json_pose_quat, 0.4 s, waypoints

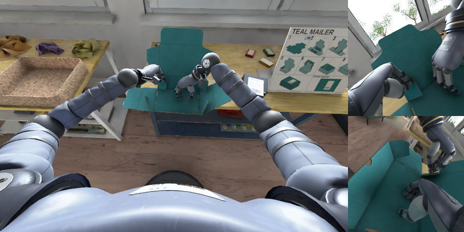R 552 -33 770, -10 -9 -99, 20 97 -11, 36, tips 15 21 124, 21 73 125, 4 72 125, -13 73 121, -27 75 109. L 616 98 824, 28 -31 -91, -90 23 -36, 0, tips 14 -47 121, 24 -49 125, 3 -50 125, -13 -51 122, -28 -53 109. Base. Head 3 59. Camera 113 3 1289, 52 3 -85, 5 -100 0
{"right": {"position": [0.552, -0.033, 0.770], "rotation": [0.047, -0.102, -0.992, 0.050], "gripper": 0.036, "thumb": [0.015, 0.021, 0.124], "index": [0.021, 0.073, 0.125], "middle": [0.004, 0.072, 0.125], "ring": [-0.013, 0.073, 0.121], "little": [-0.027, 0.075, 0.109]}, "left": {"position": [0.616, 0.098, 0.824], "rotation": [0.024, -0.582, 0.784, -0.212], "gripper": 0.000, "thumb": [0.014, -0.047, 0.121], "index": [0.024, -0.049, 0.125], "middle": [0.003, -0.050, 0.125], "ring": [-0.013, -0.051, 0.122], "little": [-0.028, -0.053, 0.109]}, "base": [0.000, 0.000, 0.000], "head": [0.054, 1.023]}

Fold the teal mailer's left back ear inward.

{"right": {"position": [0.551, -0.033, 0.750], "rotation": [0.059, -0.102, -0.991, 0.065], "gripper": 0.052, "index": [0.022, 0.080, 0.126], "middle": [0.002, 0.096, 0.129]}, "left": {"position": [0.615, 0.114, 0.820], "rotation": [-0.023, -0.571, 0.785, -0.237], "thumb": [0.014, -0.043, 0.122], "index": [0.022, -0.050, 0.126], "middle": [0.003, -0.051, 0.126]}}
